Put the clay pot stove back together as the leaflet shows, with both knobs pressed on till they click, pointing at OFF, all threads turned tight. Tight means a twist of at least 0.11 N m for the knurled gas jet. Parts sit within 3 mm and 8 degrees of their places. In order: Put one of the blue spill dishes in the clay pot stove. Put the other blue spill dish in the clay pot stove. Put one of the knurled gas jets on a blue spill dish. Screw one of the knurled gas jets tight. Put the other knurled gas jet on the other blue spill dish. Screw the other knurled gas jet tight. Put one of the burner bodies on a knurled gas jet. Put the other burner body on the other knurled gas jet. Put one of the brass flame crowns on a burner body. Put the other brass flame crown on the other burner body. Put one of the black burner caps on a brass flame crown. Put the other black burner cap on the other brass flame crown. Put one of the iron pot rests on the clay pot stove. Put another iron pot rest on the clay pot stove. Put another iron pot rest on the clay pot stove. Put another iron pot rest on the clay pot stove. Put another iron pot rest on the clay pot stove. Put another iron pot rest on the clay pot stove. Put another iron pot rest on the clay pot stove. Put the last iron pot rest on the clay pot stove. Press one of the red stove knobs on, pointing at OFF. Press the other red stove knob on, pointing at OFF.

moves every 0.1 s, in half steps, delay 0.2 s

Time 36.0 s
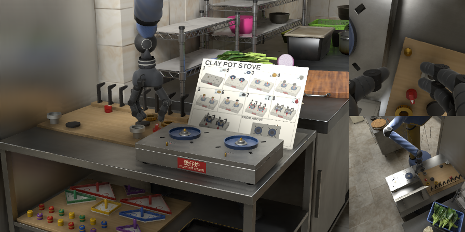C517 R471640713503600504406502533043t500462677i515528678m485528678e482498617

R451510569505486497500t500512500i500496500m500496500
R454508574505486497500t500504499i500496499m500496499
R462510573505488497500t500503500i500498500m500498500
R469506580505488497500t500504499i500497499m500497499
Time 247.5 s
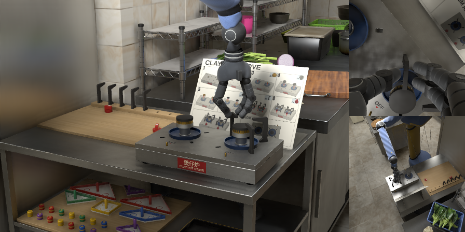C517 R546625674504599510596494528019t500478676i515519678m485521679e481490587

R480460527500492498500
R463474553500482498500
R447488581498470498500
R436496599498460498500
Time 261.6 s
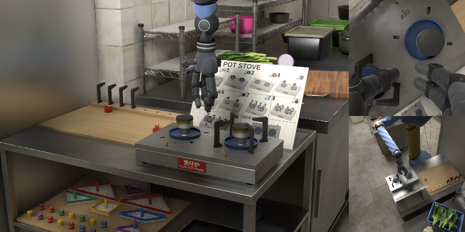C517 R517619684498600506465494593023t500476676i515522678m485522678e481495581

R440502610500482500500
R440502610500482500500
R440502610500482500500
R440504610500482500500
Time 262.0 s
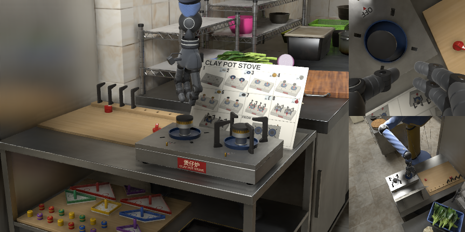C517 R504620709497600505453494588023t500476676i515522678m485522678e482497602

R442504610500480500500
R440502610500480498500e488514612
R440502612500480498500e482512615
R440500612500480500500e476510616
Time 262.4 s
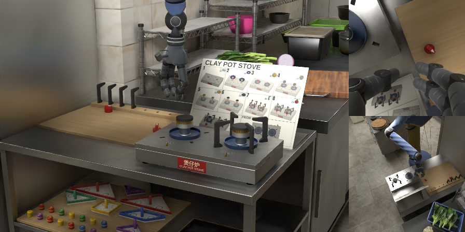C517 R493622730497600504442495581023t500476676i515522678m485522678e481500624

R440502608500480500500e471512617
R440502610500482500500e465514620
R442504610500482498500e459516619
R442502610500482498500e451516616
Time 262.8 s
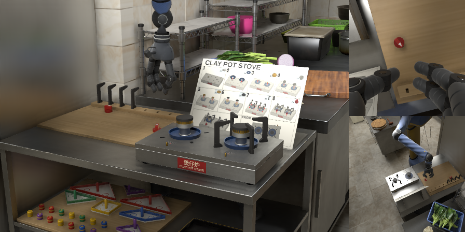C517 R479623758496600503429495571023t500476676i515522678m485522678e475502649

R440500610502484500500e447514617
R440502610502484500500
R440504608500486498500
R443504604500488498500
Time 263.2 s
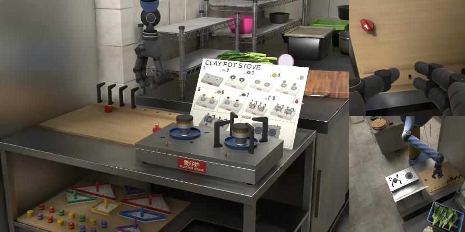C517 R467625783495600502421495561023t500476676i515522678m485522678e464504674

R447504595502490498500
R455506580502490498500
R466508563
R472512548502496498500
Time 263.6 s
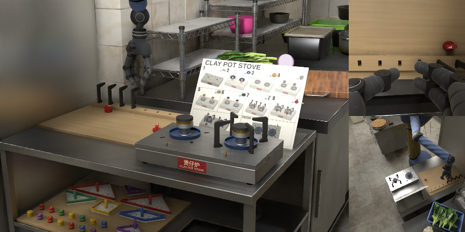C517 R458627801495600502417495555023t500476676i515522678m485522678e449507695

R481516529
R488516512
R496508501
hold
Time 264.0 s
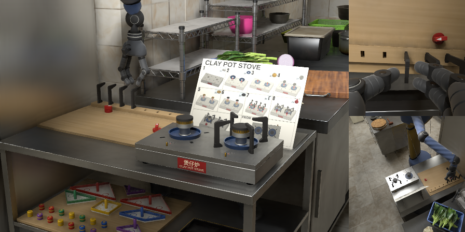C517 R454631808496600502416495554023t500476676i515522678m485522678e441511703

hold
hold
hold
hold
Re485500516
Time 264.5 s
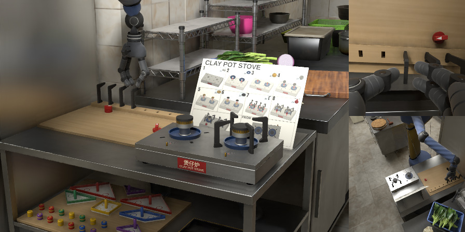C517 R453631809496600503416495554023t500476676i515522678m485522678e441511703

hold
R497494495
hold
hold
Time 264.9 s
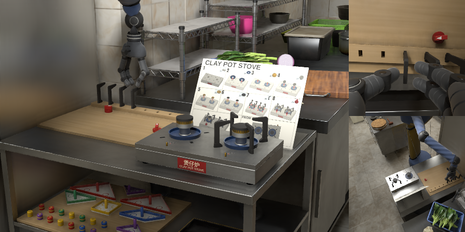C517 R453631809496600503416495554023t500476676i515522678m485522678e441509703

R498512498500498500500t500503500i500496500m500496500
R498526500t500504500i500495500
R498528500500498500500t500504500m500496500
R498518498t500504500i500495500m500495500
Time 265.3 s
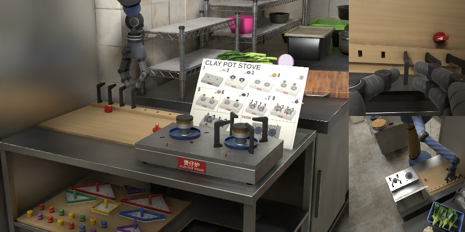C517 R453634809496600502415495553019t500478676i515519678m485519678e440511704

R499506496t500504500i500495500
Rt500504500i500495500m500495500
Rt500504500i500495500m500495500
R497496495t500504500i500495500m500495500
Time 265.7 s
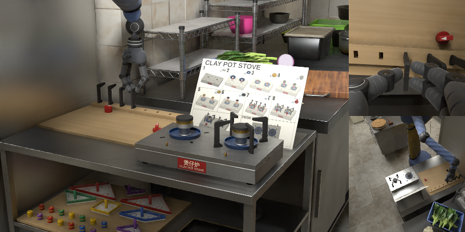C517 R454637809495600503415495552009t500483676i515514678m485515678e439513704

Rt500499500i500499500m500495500
Rt500502499i500498499m500498499
R498494498t500508496i500494497m500495497
R498482498t500514494i500490496m500492496
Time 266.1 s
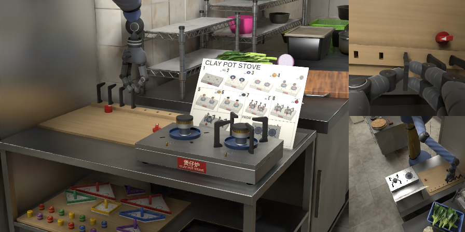C517 R454637809496600503415495552005t500483677i515512678m485511678e439513704

R499468492t500515494i500490496m500491496
R511466471500492500500
R525470447500482500500i500490496
R541474417502470500500m500490496
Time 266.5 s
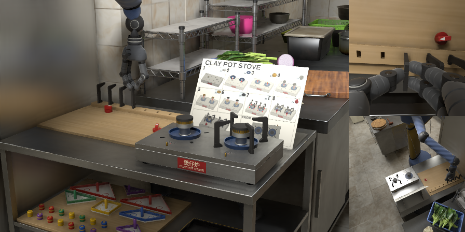C517 R455633807496600502414495550003t500486676i515511678m485511678e443510701

R555476395502458498500i500489495
R563476384500446498500
R561474382498438500500e556470414
R561476382498430500500e552472417
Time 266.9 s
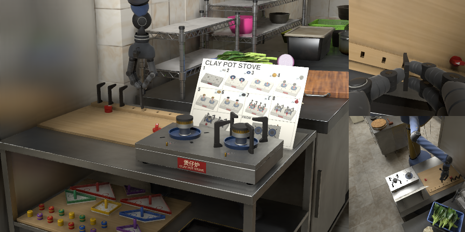C517 R468628783497600502401496516003t500486676i515511678m485511678e459504681

R561476384498426498500e547474418
R561476384498424498500e542476415
R561476382496422497500
R563476382496420499500
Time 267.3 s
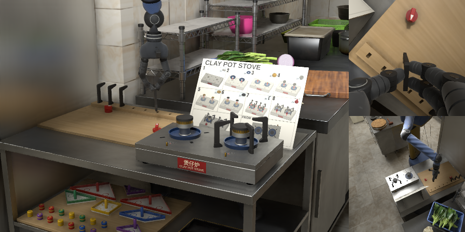C517 R482623758498600500408498462003t500486676i515511678m485511678e471497659

R561476382496418499500
R561476384496420499500
R561476384496422501500
R563476384496424501500
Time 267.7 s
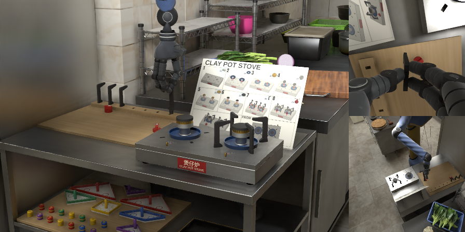C517 R496619733500600498446498416003t500486676i515511678m485511678e479495637

R561476384494426501500
R559478386494432501500
R558480390496440501500
R553486397496450501500
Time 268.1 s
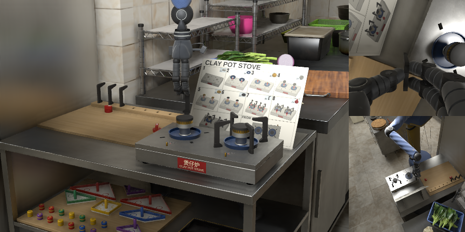C517 R510615708501600495496495400003t500486676i515511678m485511678e482497615

R547492410498460500500
R538504429498472500500
R527514446498482500500
R515520468498488500500
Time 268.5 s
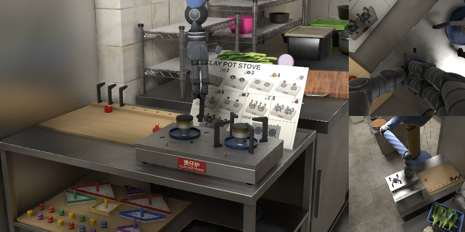C517 R519616690502600494523494403003t500486676i515511678m485511678e482499599

R507520481
R499516492
R498510498
hold
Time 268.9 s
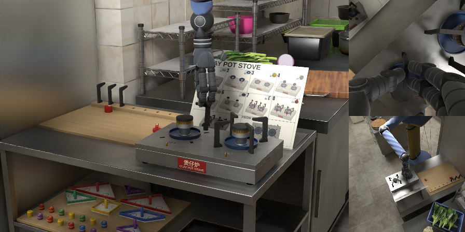C517 R521621687502600493527493404003t500486676i515511678m485511678e482499597

hold
R497496495
hold
hold
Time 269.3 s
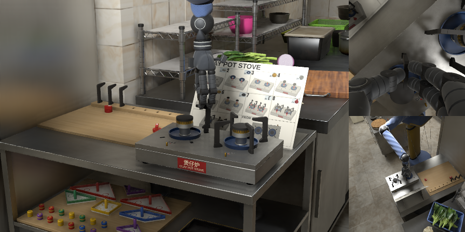C517 R521621687502600493526493404003t500486676i515511678m485511678e482499597

hold
R496496499
R496496501
hold
hold
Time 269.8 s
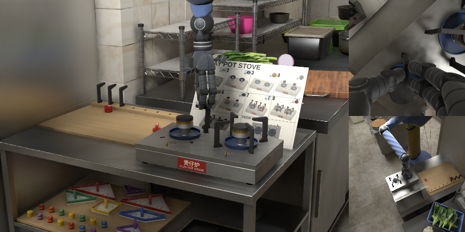C517 R521621687502600493526493404003t500486676i515511678m485511678e482499597

hold
R496496497502500498500
R494498499503502492500
R492500499504504490500
R494502499503502494500e498508498
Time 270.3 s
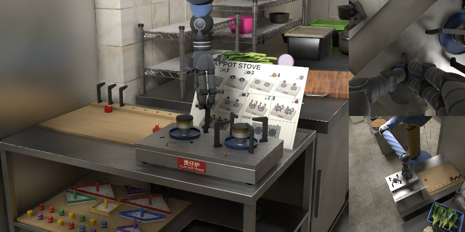C517 R521622687504600494526493404003t500486676i515511678m485511678e482499596

R496504497e499510506
R496506499
R498506500
R496508497
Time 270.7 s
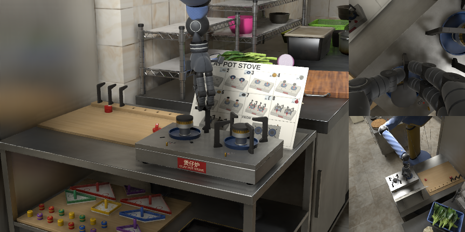C517 R521623688507600495525494403003t500486676i515511678m485511678e482500595

R496506497
R496504497
R498506498
R498508498
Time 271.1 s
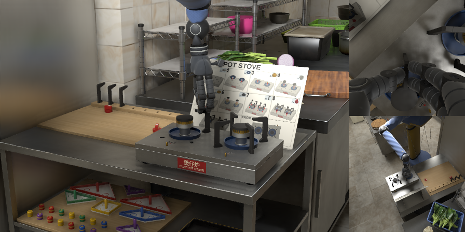C517 R521625687507600495525494403003t500486676i515511678m485511678e482500595

R498494498
hold
hold
hold
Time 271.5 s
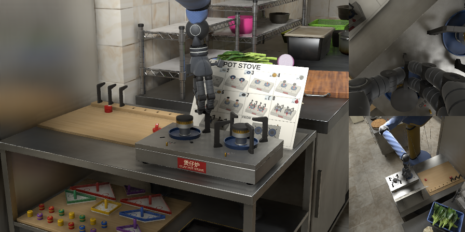C517 R521625688507600495525494403003t500486676i515511677m485511678e482500595

hold
hold
R496496497t500508497i500493498m500493498
R496498497t500502499i500498499m500498499
Rt500499500i500501500m500501500
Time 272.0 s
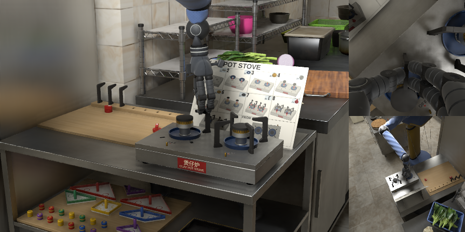C517 R521625687507600495525494403004t500485676i515512678m485512678e482500595

Rt500498500i500502500m500502500
Rt500497500i500504500m500504500
Rt500495500i500507500m500507500
Rt500494500
Rt500497500
hold
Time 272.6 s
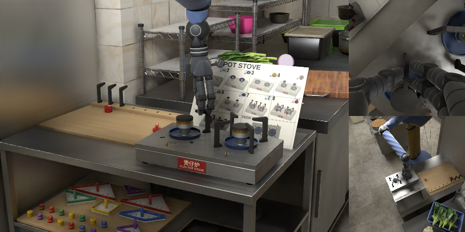C517 R521626687507600495525494403013t500481676i515517678m485517678e482500595

Ri500501500
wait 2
R496476499t500498500i500502500m500502500
R493458507500502500500
R479460529500510500500i500502500m500502500
